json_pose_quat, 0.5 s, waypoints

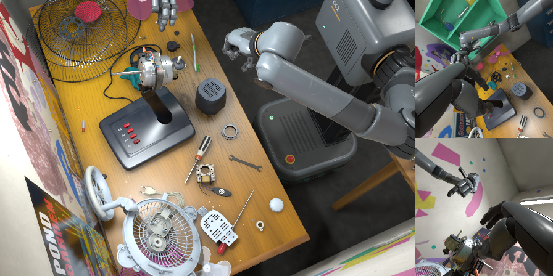R 649 -125 449, 26 88 -40, -19 46 87, 50, tips 17 13 123, 27 80 124, 6 80 125, -13 40 67. L 505 72 488, 14 3 -99, -23 97 0, 17, tips 17 -23 124, 26 -69 125, 6 -44 74, -13 -40 67. Base. Camera 808 585 1384, -16 -35 -93, -94 33 4
{"right": {"position": [0.649, -0.125, 0.449], "rotation": [0.165, -0.012, 0.838, 0.520], "gripper": 0.050, "thumb": [0.017, 0.013, 0.123], "index": [0.027, 0.080, 0.124], "middle": [0.006, 0.080, 0.125], "ring": [-0.013, 0.040, 0.067]}, "left": {"position": [0.505, 0.072, 0.488], "rotation": [0.070, -0.114, 0.991, 0.008], "gripper": 0.017, "thumb": [0.017, -0.023, 0.124], "index": [0.026, -0.069, 0.125], "middle": [0.006, -0.044, 0.074], "ring": [-0.013, -0.040, 0.067]}, "base": [0.000, 0.000, 0.000]}

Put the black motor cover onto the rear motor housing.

{"right": {"gripper": 0.072, "thumb": [0.016, -0.002, 0.123], "index": [0.029, 0.098, 0.122], "middle": [0.006, 0.091, 0.124], "ring": [-0.013, 0.040, 0.074]}, "left": {"position": [0.506, 0.072, 0.487], "thumb": [0.017, -0.024, 0.124], "ring": [-0.013, -0.040, 0.066]}}
